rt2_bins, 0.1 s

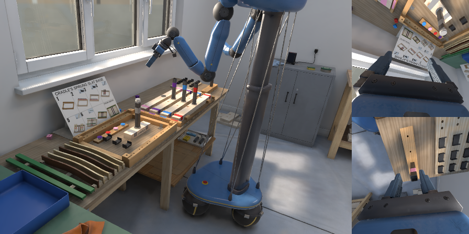R 545 -443 236, 0 1 -100, 97 26 0, 47. L 386 475 401, 44 37 -82, -65 76 0, 94. Base. Camera -824 1576 790, 60 -68 -41, -73 -68 7

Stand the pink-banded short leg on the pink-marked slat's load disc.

0 132 121 122 128 128 128 129 128 128 128 128 128 128 0 128 128 128
